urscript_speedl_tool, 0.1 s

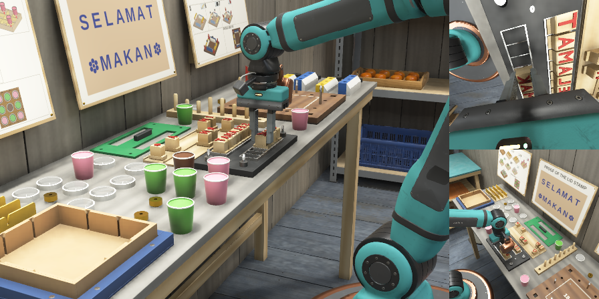R 83 408 1330, 0 100 0, -90 -1 43, 28. Camera 455, 0 31 95, 100 1 0

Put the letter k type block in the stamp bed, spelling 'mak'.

speedl(in_tool([0.000, 0.000, 0.000, 0.00, 0.00, 0.00]), a=5)
rq_move(164)
